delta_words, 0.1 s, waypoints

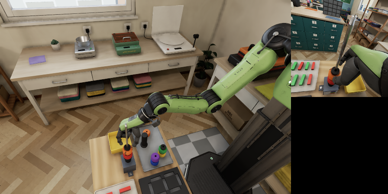R -46 619 356, -5 94 -33, -99 -1 11, 25, tips 15 19 124, 15 74 125, 6 43 74, -10 40 65. Base. Camera 815, 3 69 72, 100 -5 0

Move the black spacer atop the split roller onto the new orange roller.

R left 2 down 8 near 8 ccw 1 close 1t500500501i499499500m500500500r500500501 B500500500
